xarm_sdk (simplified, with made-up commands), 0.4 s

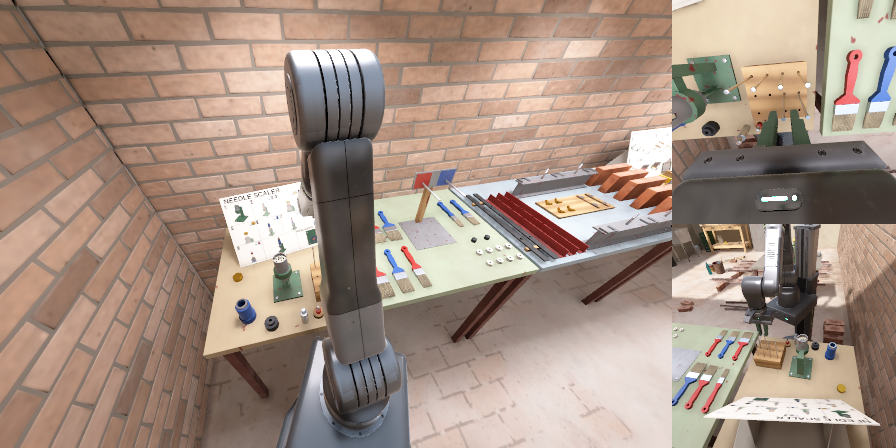R 424 119 184, 2 -1 -100, 42 -91 1, 18. Base. Camera -86 17 768, 74 14 -66, 19 -98 0
arm.set_servo_cartesian([424.4, 119.1, 184.2, 179.3, -0.7, 24.9])
arm.set_gripper_position(139)
base.move(0.0, 0.0, 0.0)

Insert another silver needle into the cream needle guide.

arm.set_servo_cartesian([424.0, 119.4, 183.9, 179.3, -0.7, 25.0])
arm.set_gripper_position(5)
base.move(-0.1, -0.2, 0.0)
